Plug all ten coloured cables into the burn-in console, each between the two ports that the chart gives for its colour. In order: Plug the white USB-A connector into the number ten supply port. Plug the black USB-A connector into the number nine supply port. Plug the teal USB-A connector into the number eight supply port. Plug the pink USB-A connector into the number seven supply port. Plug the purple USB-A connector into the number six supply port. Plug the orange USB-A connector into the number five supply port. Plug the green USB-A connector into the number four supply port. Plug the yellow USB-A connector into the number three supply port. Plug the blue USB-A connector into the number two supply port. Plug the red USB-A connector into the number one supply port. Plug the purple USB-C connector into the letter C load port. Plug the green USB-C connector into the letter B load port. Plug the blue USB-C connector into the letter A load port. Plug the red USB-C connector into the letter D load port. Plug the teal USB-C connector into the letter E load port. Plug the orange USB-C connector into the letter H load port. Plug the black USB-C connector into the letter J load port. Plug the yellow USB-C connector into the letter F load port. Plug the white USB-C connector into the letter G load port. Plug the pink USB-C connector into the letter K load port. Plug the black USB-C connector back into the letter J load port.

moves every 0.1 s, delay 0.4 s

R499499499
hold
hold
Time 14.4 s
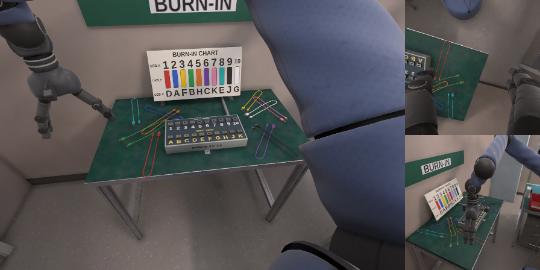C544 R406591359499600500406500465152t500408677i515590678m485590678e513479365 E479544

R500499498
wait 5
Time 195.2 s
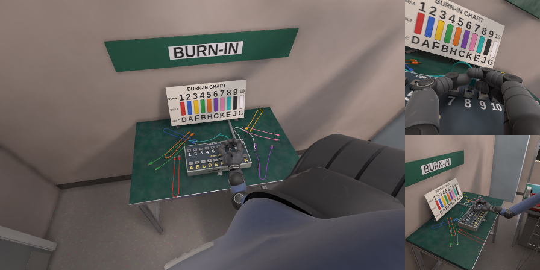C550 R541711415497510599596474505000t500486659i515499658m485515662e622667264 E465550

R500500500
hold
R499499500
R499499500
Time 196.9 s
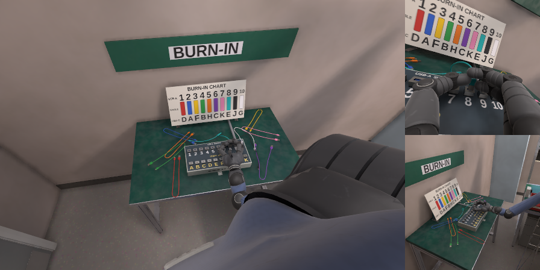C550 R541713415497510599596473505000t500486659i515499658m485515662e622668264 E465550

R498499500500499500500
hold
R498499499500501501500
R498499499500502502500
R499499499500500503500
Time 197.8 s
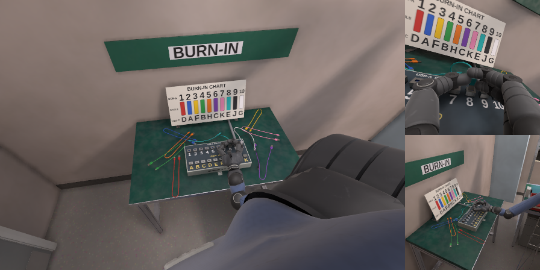C550 R540713415497511599597475505000t500486659i515499658m485516662e621668264 E465550

R501498500500498504500
R501499499500499502500
hold
R500500499500501500500
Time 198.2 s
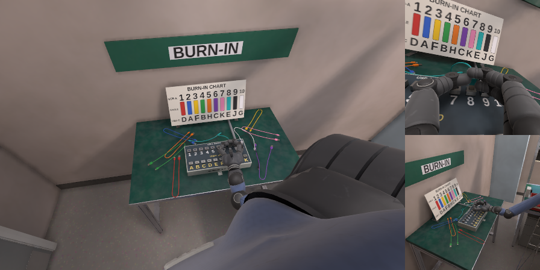C550 R541713416498512599598483504000t500486659i515499658m485516662e620668263 E465550

hold
hold
hold
hold
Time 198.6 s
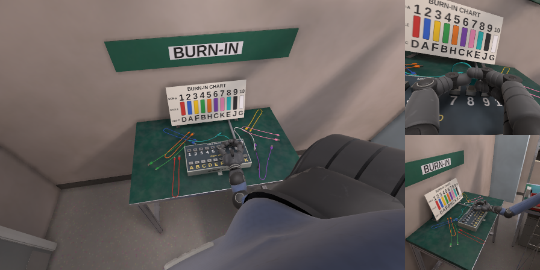C550 R541713416497512599599485504000t500486659i515499658m485516662e621668262 E465550

R500499499501498500500
R500500498502499500500
R500501498501502500500
R499501498501502500500
R499501497501499500500
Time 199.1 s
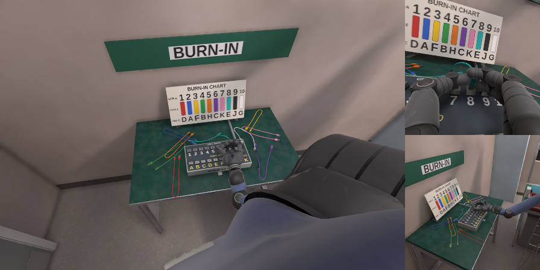C550 R541713416497512599599485505000t500486659i515499658m485515662e622668262 E465550

R500501498500498500500
R500501498500500500500
hold
hold
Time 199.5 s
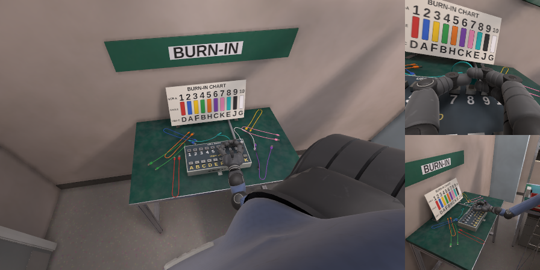C550 R541714415497510599599485504000t500486659i515499658m485516662e620669262 E465550

hold
hold
hold
hold
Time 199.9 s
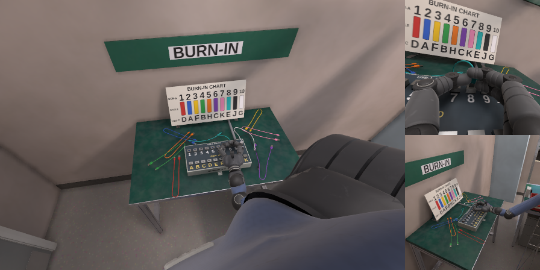C550 R541714415497510599599486504000t500486659i515499658m485516662e620669261 E465550

hold
R499495500
R499489502499501499500
R498480508497502496500
R496475515494504492500e496503516
R493478528488507485500e482511529
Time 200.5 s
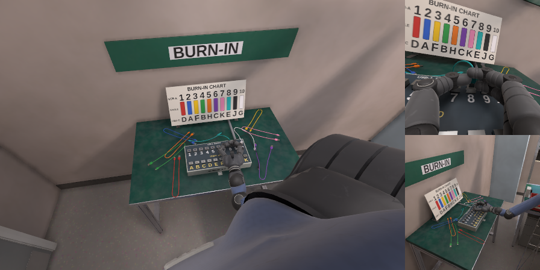C550 R541714415497510599599485504000t500487659i515499658m485516662e620669261 E465550

R490486538483509479500e463520537
R490495537476507481500e446527526
R492504528470505487500e439528520
R493507520467503491500e447520532
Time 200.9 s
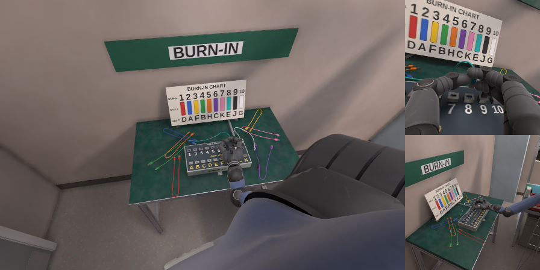C550 R540707420503517598597477501000t500487659i515499658m485516662e617671268 E465550

R494508515466500495500e464508547
R497509513466499498500e477500554
R499511512464498501500e469500551
R499513511461495503500e448505544
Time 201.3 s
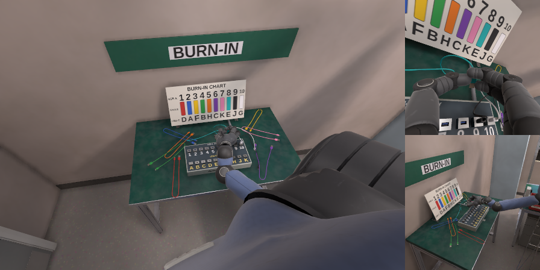C550 R538707434519549585589455506000t500487659i515499658m485516662e594681280 E465550

R499517509459492505500
R499523507460490508500
R500527506465489509500
R499528503479493507500
